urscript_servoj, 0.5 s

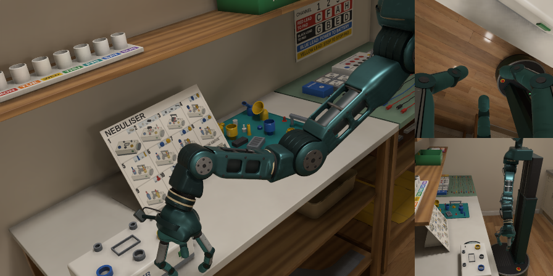R joints -73 53 60 10 -74 166, 238 596 137, 0 0 -100, -3 -100 0, 54, tips 0 -35 153, 31 18 153, -31 18 152. Torso joints 662. Base. Camera -397 976 827, 70 -54 -47, -66 -74 -13
servoj([-1.2815, 0.9211, 1.0542, 0.1739, -1.2981, 2.8954])
rq_move(162)
set_thumb([0.000, -0.035, 0.153])
set_index([0.031, 0.018, 0.153])
set_middle([-0.031, 0.018, 0.152])
set_torso([0.662])
set_base([0.000, 0.000, 0.0000])

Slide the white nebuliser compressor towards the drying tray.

rq_move(161)
set_middle([-0.031, 0.018, 0.153])
set_base([0.020, 0.000, -0.0399])
